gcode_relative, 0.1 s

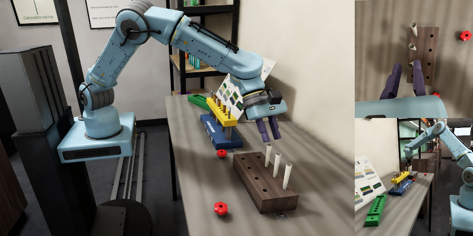R 580 -430 142, 14 -55 -82, -97 -25 0, 25. Base. Camera 295 -897 428, 10 91 -40, 99 -12 -4

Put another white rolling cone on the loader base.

G91 G1 X1.9 Y0.2 Z-7.6
